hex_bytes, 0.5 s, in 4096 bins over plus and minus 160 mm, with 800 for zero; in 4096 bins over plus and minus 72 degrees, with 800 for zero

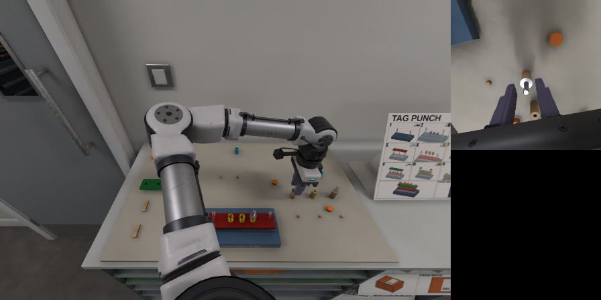R 237 507 377, 0 100 -1, 1 1 100, 29. Base. Head 0 42. Camera 1455, 0 67 74, 100 0 0

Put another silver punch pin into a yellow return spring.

7FA801840800800800FFD800800800800800
